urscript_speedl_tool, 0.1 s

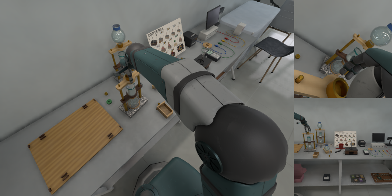R -100 471 445, 0 100 1, -46 -1 89, 64, tips 15 7 125, 22 86 126, 4 86 125. Base. Head 50 57. Camera 788, 0 84 54, 100 0 0

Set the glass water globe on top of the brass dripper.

speedl(in_tool([-0.001, 0.001, -0.050, 0.00, 0.00, 0.00]), a=5)
rq_move(85)
set_thumb([0.000, 0.000, 0.000])
set_index([0.000, 0.000, 0.000])
set_middle([0.000, 0.000, 0.000])
set_base([0.000, 0.000, 0.00])
set_head([0.00, 0.00])
